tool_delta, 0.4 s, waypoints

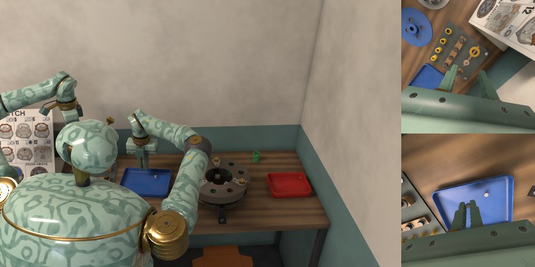R -207 931 1177, 0 100 0, 100 0 -6, 10. L -460 791 1183, 0 100 1, -45 0 89, 44. Base. Camera 991, 1 55 84, 100 -2 0

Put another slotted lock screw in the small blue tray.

R504500532500500501497 L500499500500501500500 B500500500
